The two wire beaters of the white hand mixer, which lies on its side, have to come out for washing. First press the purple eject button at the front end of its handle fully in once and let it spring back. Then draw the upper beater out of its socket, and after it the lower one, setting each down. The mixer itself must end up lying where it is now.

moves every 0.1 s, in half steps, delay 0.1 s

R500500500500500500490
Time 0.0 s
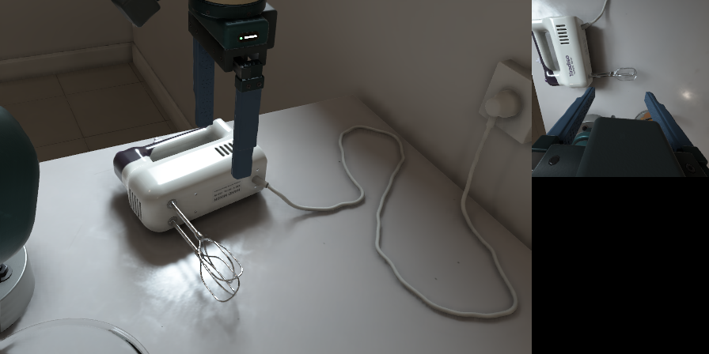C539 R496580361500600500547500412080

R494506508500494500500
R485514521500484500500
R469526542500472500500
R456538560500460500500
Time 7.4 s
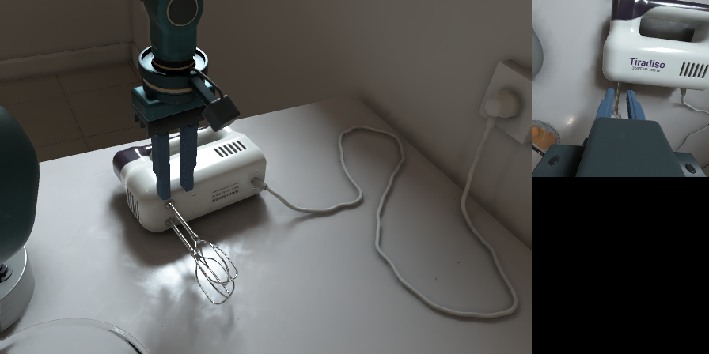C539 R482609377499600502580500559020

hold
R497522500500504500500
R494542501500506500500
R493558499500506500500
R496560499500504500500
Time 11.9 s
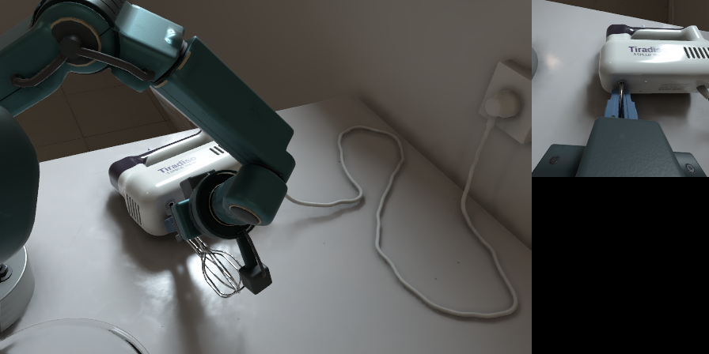C539 R482622375463576553582500557004

R559482504
R569488533494502495500
R566502546509502505500
R554518544516502508500
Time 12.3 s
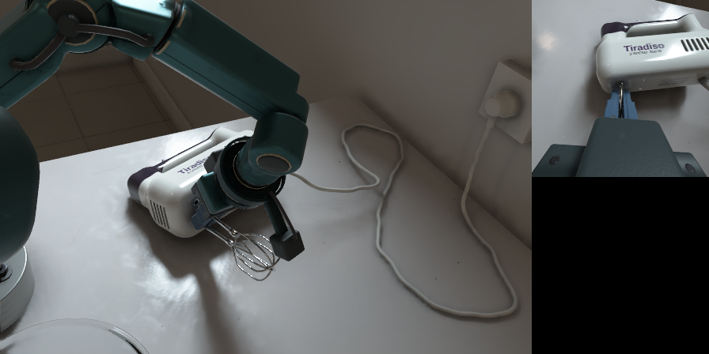C539 R492620376469585543582501557005

R534536531520502511500
R516546518520502511500
R505546507514502509500
R500540503
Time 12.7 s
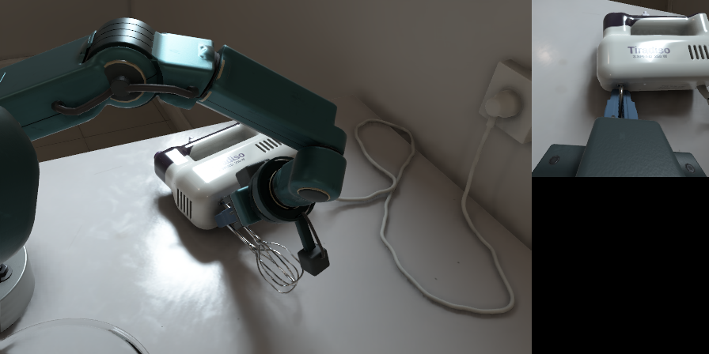C539 R498624381464577553582500557005

hold
R502534501497502497514
hold
hold
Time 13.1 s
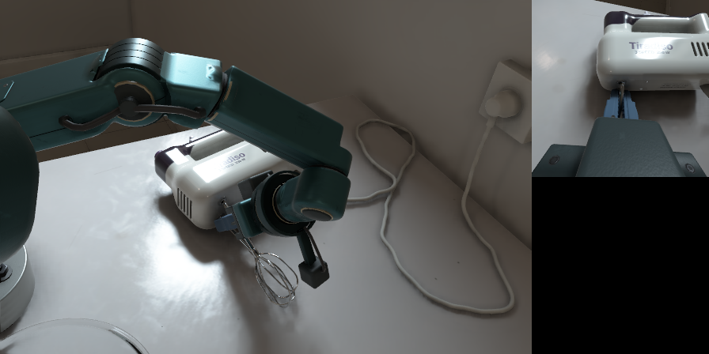C539 R498626381462574555582500557006

hold
hold
hold
hold
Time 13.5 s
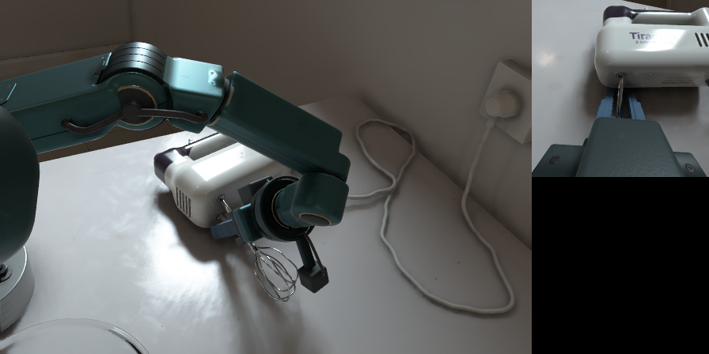C539 R498629381462575554582500557019

R500500500
hold
hold
R500500500500500500500
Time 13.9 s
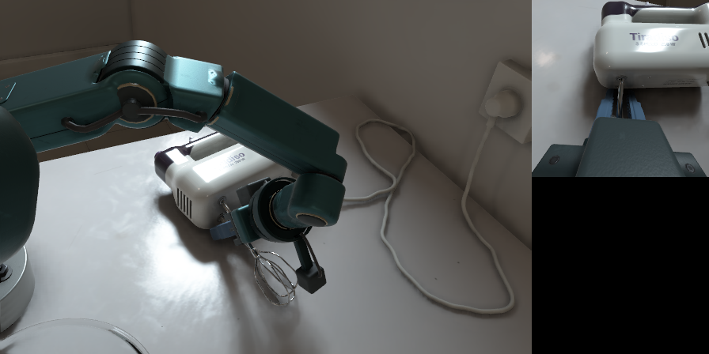C539 R498629381463576554583500556019

hold
hold
hold
R500482500497500497500
R501462498492500494500
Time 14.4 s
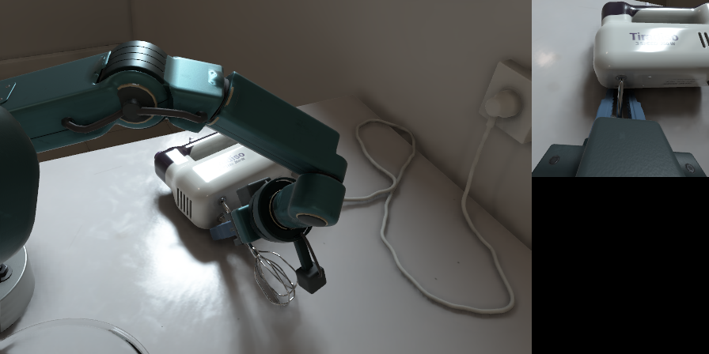C539 R498629381463576554583500556019

R501440496477500484500
R498428490462500474500
R483432486448500466500
R467442483443500462500
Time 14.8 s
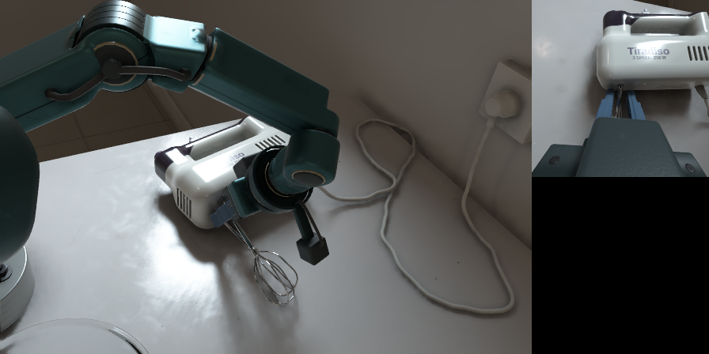C539 R498621381469584545583500556019

R444464483442500463500
R430482482444500465500
R427496482453500469500
R436500484463498475500
